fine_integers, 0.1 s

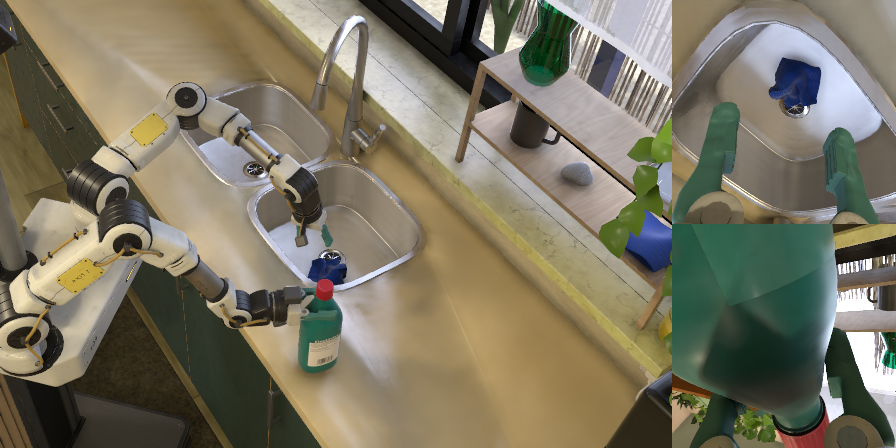R 606 80 1120, 92 38 -3, -38 92 0, 50. L 520 338 1025, 20 13 -97, -96 20 -18, 60. Camera 739 -947 2468, -9 68 -73, 97 22 8
60593,8018,112000,-3135,15818,3050,5007,52013,33811,102549,-18405,22383,-433,5961

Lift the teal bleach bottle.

60310,7996,111396,-3152,15839,3040,4041,53310,29616,107945,-15505,25041,-53,5961
